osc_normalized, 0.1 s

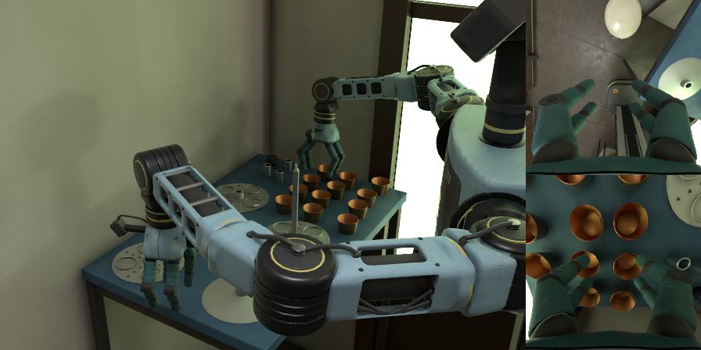R 388 -616 77, 5 14 -99, 94 -35 -1, 61, tips 19 -39 131, 19 38 131, -19 39 131, -19 -39 131. L 552 149 203, 0 0 -100, 0 -100 0, 49, tips 19 33 131, 19 -32 131, -19 -32 131, -19 32 131. Base. Camera 247 927 825, 17 -88 -45, -98 -19 0

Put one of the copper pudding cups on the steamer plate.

[-0.017, -0.110, -0.019, -0.072, 0.042, -0.076, -0.09, 0.000, 0.000, 0.000, 0.000, 0.000, 0.000, 0.000, 0.000, 0.000, 0.000, 0.000, 0.000, 0.000, 0.000, 0.000, 0.000, 0.000, 0.000, 0.13, 0.000, 0.000, 0.000, 0.000, 0.000, 0.000, 0.000, 0.000, 0.000, 0.000, 0.000, 0.000, 0.000, 0.000, 0.000]
